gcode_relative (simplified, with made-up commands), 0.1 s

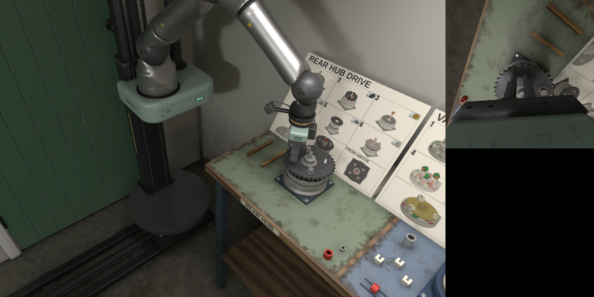R 627 107 909, 0 0 -100, -60 80 0, 13. Base. Camera 1063 -514 1559, -59 48 -65, 62 78 1

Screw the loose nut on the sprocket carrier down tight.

G91 G1 X-0.1 Y-0.3 Z0.0 A-0.1 B-0.2 C-6.4 S7.1
